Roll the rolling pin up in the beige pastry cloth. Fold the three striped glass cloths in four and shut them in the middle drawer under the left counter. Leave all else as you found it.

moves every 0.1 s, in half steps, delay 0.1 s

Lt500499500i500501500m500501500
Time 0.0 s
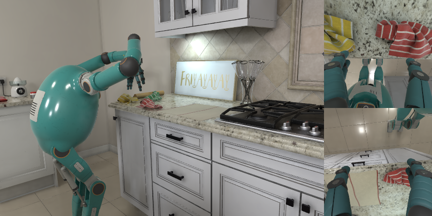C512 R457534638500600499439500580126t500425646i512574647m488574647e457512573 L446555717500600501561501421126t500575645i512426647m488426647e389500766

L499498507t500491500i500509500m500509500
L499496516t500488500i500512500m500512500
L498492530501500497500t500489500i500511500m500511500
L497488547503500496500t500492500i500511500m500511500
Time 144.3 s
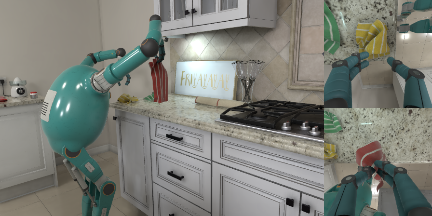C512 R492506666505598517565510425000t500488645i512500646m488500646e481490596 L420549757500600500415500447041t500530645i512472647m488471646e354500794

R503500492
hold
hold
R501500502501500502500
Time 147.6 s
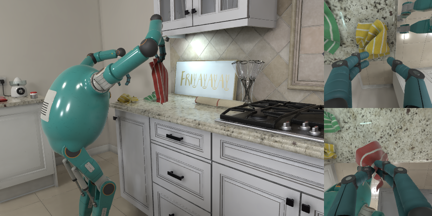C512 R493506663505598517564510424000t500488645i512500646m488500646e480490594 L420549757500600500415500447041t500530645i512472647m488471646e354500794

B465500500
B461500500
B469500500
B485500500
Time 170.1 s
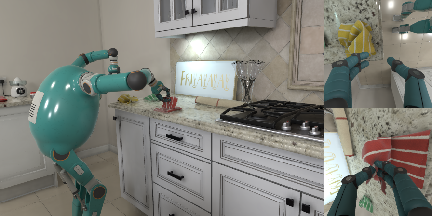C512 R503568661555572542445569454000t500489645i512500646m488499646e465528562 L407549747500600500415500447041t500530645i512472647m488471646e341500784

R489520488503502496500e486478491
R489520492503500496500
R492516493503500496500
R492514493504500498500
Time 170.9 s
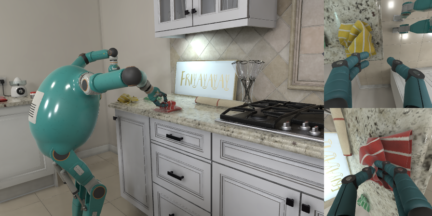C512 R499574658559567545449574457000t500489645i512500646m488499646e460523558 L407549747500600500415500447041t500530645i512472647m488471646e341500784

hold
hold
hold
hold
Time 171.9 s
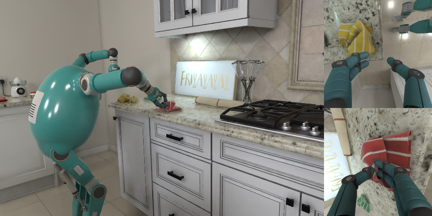C512 R499574658559567545449574457000t500489645i512500646m488499646e460523557 L407549747500600500415500447041t500530645i512472647m488471646e341500784

R498496496t500495500i500515501m500516501e497516495
R498498496t500491501i500517501m500518502e497512495
R496498497t500489502i500517501m500518502
R496498497t500494501i500509501m500508501
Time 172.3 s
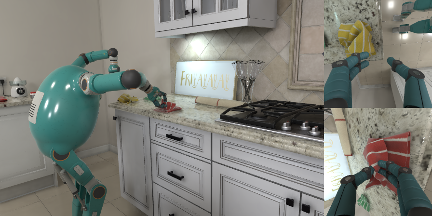C512 R498574657559567545449574457007t500486645i512510646m488511646e460527556 L407549747500600500415500447041t500530645i512472647m488471646e341500784

R496498497i500503500
Ri500499500m500499500
hold
hold
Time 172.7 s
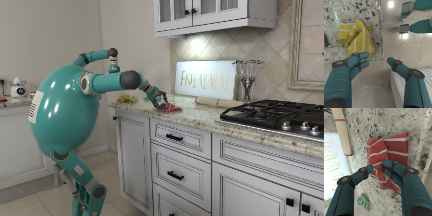C512 R497573657559567545449574456021t500480646i512519647m488519647e459527556 L407549747500600500415500447041t500530645i512472647m488471646e341500784

hold
hold
R499500498497500504500
R495502496497500506500
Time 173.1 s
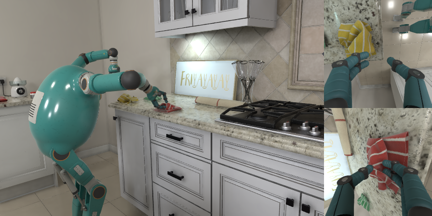C512 R497573657559567545449574456020t500481646i512518647m488518647e459527556 L407549747500600500415500447041t500530645i512472647m488471646e341500784

R489500492493500508500
R485502490489500513500
R485502488486500516500
R482502487485500519500
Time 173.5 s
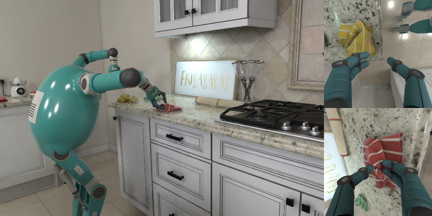C512 R495574655554573542444568453020t500481646i512518647m488518647e459523556 L407549747500600500415500447041t500530645i512472647m488471646e341500784

R478500484487500518500
R480500483487500518500
R479504482489500517500
R479502482489500513500
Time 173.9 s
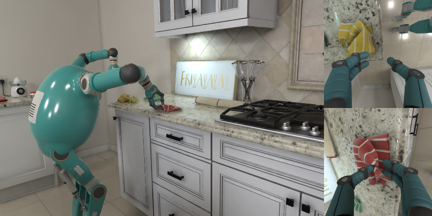C512 R491574652543584533436555447020t500481646i512518647m488518647e459519558 L407549747500600500415500447041t500530645i512472647m488471646e341500784

R479504482489500513500
R480502483490500515500
R485496488490500512500
R488492490492500511500
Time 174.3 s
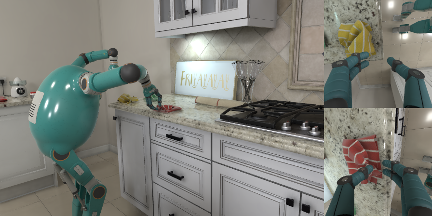C512 R486575648534590526431543443020t500481646i512518647m488518647e459519557 L407549747500600500415500447041t500530645i512472647m488471646e341500784

R492484493493500508500
R492478493493500508500
R494474494495500507500
R496472497497500506500
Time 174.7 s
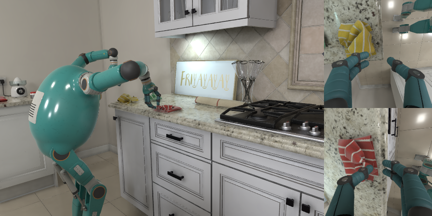C512 R483572646528594521428535440020t500481646i512518647m488518647e459516559 L407549747500600500415500447041t500530645i512472647m488471646e341500784

R499478498496500505500
R500486500
R500494500
hold
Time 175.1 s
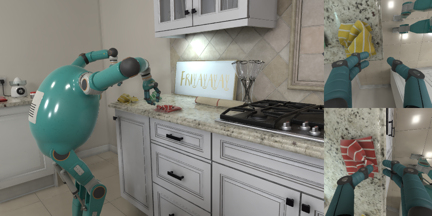C512 R483567645525595519427531440020t500481646i512518647m488518647e459512560 L407549747500600500415500447041t500530645i512472647m488471646e341500784

hold
hold
Re501502502
Re504508503
R501500502e508516503
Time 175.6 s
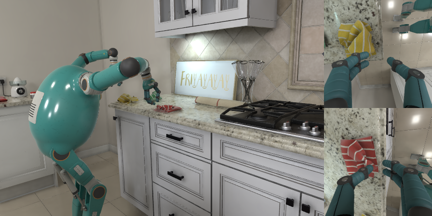C512 R483567645525595519427531440020t500481646i512518647m488518647e459513560 L407549747500600500415500447041t500530645i512472647m488471646e341500784

Re513528502
Re516544501
Re519552506
Re520558508
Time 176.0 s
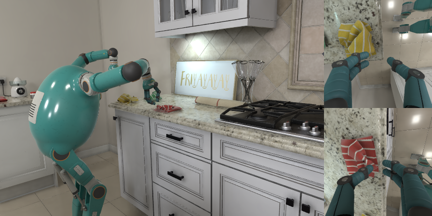C512 R483566645525595519427532440020t500481646i512518647m488518647e462519560 L407549747500600500415500447041t500530645i512472647m488471646e341500784

Re522562511
Re521570518
Re519570519
Rt500497500i500503500m500503500e516560521
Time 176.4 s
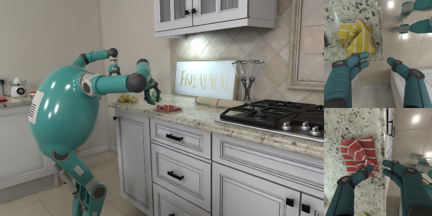C512 R483567645525595519427531439020t500481646i512518647m488518647e466533562 L407549747500600500415500447041t500530645i512472647m488471646e341500784

R501502502498500501500t500489500i500512500m500511500
R502498504498496501500t500481500i500520500m500519500
R506496506496492502500t500475500i500525500m500525500e505484504
R507496510496488502500t500478500i500523500m500523500
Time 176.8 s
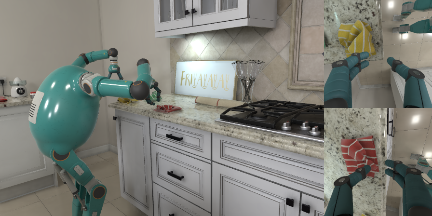C512 R483566646524595519428531438039t500471646i512527647m488527647e468541565 L407549747500600500415500447041t500530645i512472647m488471646e341500784

R511494512496484500500
R512494514494480501500m500508499
R516494517492476502500
R517494518492474502500
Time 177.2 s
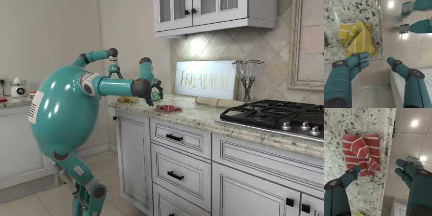C512 R485565648521596518435527429082t500450646i512549647m488549647e470538568 L407549747500600500415500447041t500530645i512472647m488471646e341500784

R519494519491472500500
R520494521491472500500
R520496521492472502500
R520496521492472502500
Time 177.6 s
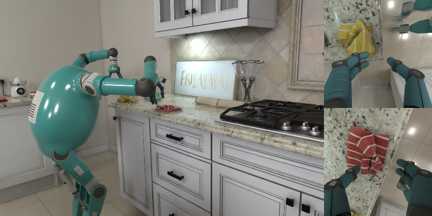C512 R489564652517597515451522416083t500449646i512550647m488550646e475539575 L407549747500600500415500447041t500530645i512472647m488471646e341500784

R520496521491470500500
R519498519491470500500
R519500519492472502500
R520500521492472502500
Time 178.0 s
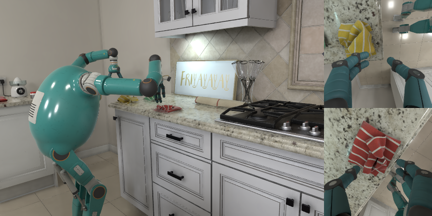C512 R494563656512599512471515406083t500449646i512550647m488550646e478540583 L407549747500600500415500447041t500530645i512472647m488471646e341500784

R520500521489472501500
R520500521491472500500
R522500520494472501500
R524502519494472501500
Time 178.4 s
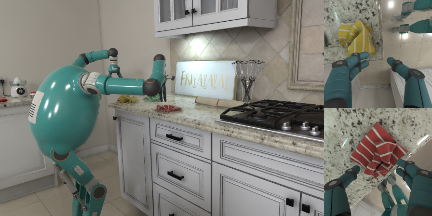C512 R498563661509599507492508401083t500449646i512550647m488550646e481540591 L407549747500600500415500447041t500530645i512472647m488471646e341500784

R525504521495470503500
R526504524496470502500
R529504525496470502500
R529508525496470502500
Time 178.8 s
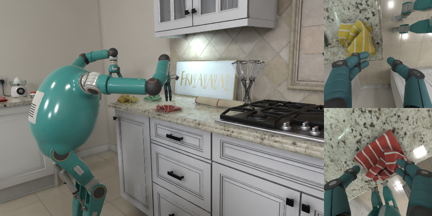C512 R503563665505600505511505401083t500449646i512550647m488550646e483540599 L407549747500600500415500447041t500530645i512472647m488471646e341500784

R526510524496472502500e504506538
R526510523498472501500
R524512519496470502500
R521514518496470502500
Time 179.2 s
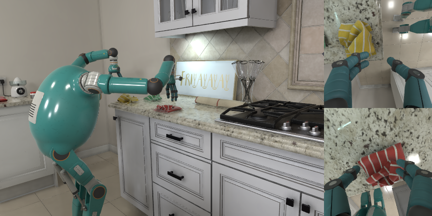C512 R510565671502600504535503407083t500449646i512550647m488550646e484541607 L407549747500600500415500447041t500530645i512472647m488471646e341500784

R517512516496472502500
R510514511496472500500
R505516504497478499500e501494502
R500518500500486500500e501490488
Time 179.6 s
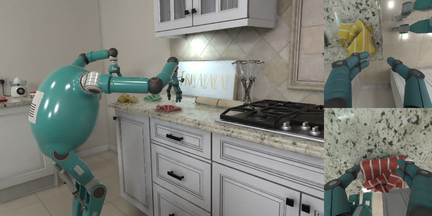C512 R513568674500600500555500417083t500449646i512550647m488550646e485540612 L407549747500600500415500447041t500530645i512472647m488471646e341500784

R496518497500492500500e500494487
R494520497e499498485
R493518495e499498485
R495514496e500496487
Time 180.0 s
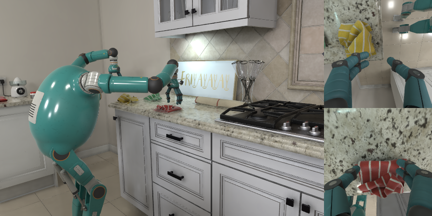C512 R513572674500600500561500421083t500449646i512550647m488550646e485539609 L407549747500600500415500447041t500530645i512472647m488471646e341500784

hold
R499502498
hold
hold
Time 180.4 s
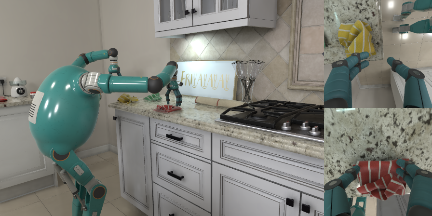C512 R512574673500600500561500421083t500449646i512550647m488550646e485539607 L407549747500600500415500447041t500530645i512472647m488471646e341500784

R493506499
R486510496e499494485
R483510493e499488480
R482508491e497490481
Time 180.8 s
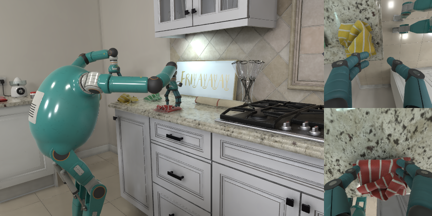C512 R511575673500600500561500421083t500449646i512550647m488550646e484538606 L407549747500600500415500447041t500530645i512472647m488471646e341500784

R484508491e497492481
R485506490e497490481
R485506488e498490479
R485502488e497486477
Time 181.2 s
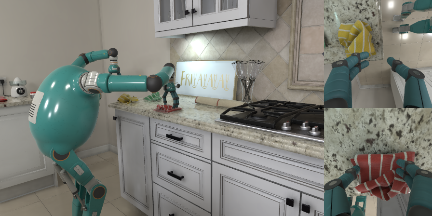C512 R507577670500600500561500421083t500449646i512550647m488550646e484536602 L407549747500600500415500447041t500530645i512472647m488471646e341500784

R482502487
R485498488
R484502486
R484502486
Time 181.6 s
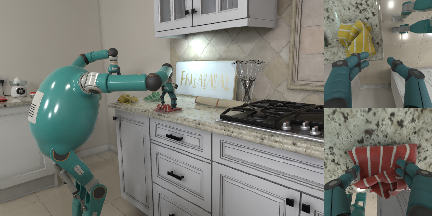C512 R504577667500600500561500420083t500449646i512550647m488550646e483534598 L407549747500600500415500447041t500530645i512472647m488471646e341500784

R486500487
R486498487
R484500486
R486500487
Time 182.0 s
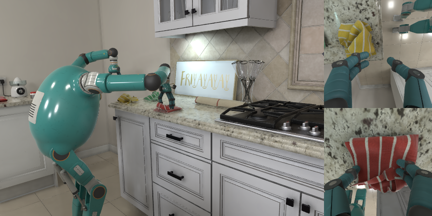C512 R500577665500600500561500420083t500449646i512550647m488550646e482533594 L407549747500600500415500447041t500530645i512472647m488471646e341500784

R492500493
hold
R500500500
hold
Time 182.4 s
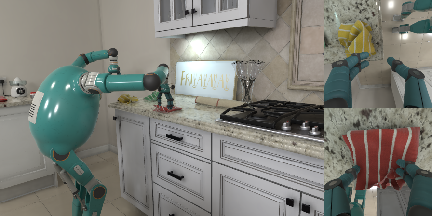C512 R498578663500600500561500420083t500449646i512550647m488550646e482533592 L407549747500600500415500447041t500530645i512472647m488471646e341500784

hold
R489500497
R478500493
R477498490
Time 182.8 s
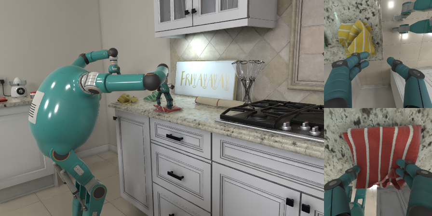C512 R496578662500600500561500421083t500449646i512550647m488550646e482533591 L407549747500600500415500447041t500530645i512472647m488471646e341500784

R479500486
R481500485
R482500483
R483500482
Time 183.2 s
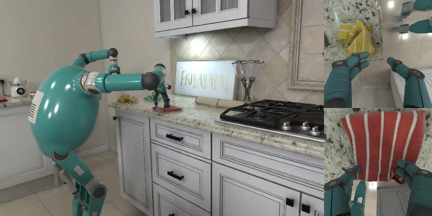C512 R492577659500600500561500420083t500449646i512550647m488550646e480532588 L407549747500600500415500447041t500530645i512472647m488471646e341500784

R483500480
R483498482
R485498481
R484500479
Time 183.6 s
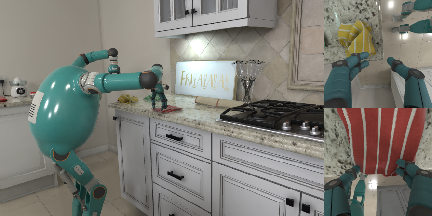C512 R488577655500600500561500420083t500449646i512550647m488550646e478530583 L407549747500600500415500447041t500530645i512472647m488471646e341500784

R485500476
R486500478
R488500477
R489498479
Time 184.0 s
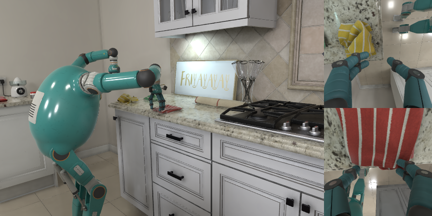C512 R485577650500600500560500420083t500449646i512550647m488550646e476527578 L407549747500600500415500447041t500530645i512472647m488471646e341500784

R489496483
R493492486
R493486488
R493480488
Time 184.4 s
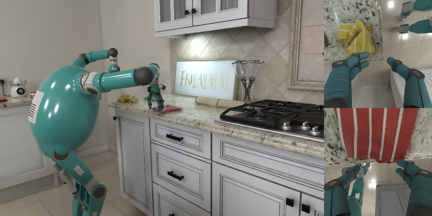C512 R483576647500600500560500420083t500449646i512550647m488550646e473524574 L407549747500600500415500447041t500530645i512472647m488471646e341500784

R494476489
R495472491
R496470493
R498480496
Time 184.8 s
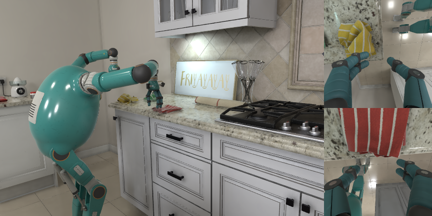C512 R482571645500600500560500420083t500449646i512550647m488550646e471521572 L407549747500600500415500447041t500530645i512472647m488471646e341500784

hold
hold
hold
R499504494502502499500t500510499i500492499m500491500
R498508488504504500500t500513499i500489499m500488500
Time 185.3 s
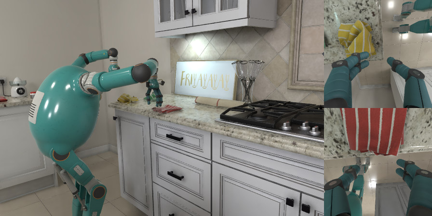C512 R481569644500600500560500420083t500449646i512550647m488550646e471520571 L407549747500600500415500447041t500530645i512472647m488471646e341500784

R495512478508508498500i500488500m500488500
R495518469511510499500t500507500i500488500m500488500
R494524463512514501500t500511500i500488500m500488500
R492528459513518500500t500511500i500488500m500488500
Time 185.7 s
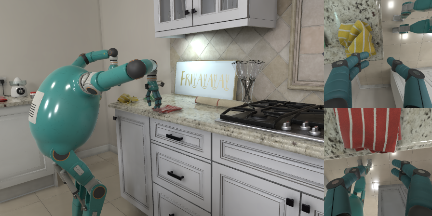C512 R481572640501600505556504417059t500462645i512538646m488537646e464514564 L407549747500600500415500447041t500530645i512472647m488471646e341500784

R492534455517520498500t500511500i500490500m500494500
R493538452520522499500t500506499i500494499m500494499e417426471
R495540455521524498500t500502500i500498500m500497500e431446480
R497542461523526497500t500506499i500496499m500494499
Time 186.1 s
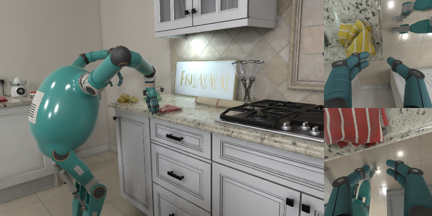C512 R479579630503598517542514411036t500474645i512526646m488527646e447498557 L407549747500600500415500447041t500530645i512472647m488471646e341500784

R497548465521526498500t500515496i500489498m500489498
R498548471521526498500t500503500i500498500m500498500
R499548473521526498500t500496501i500502501m500502501
R500550475522526499500
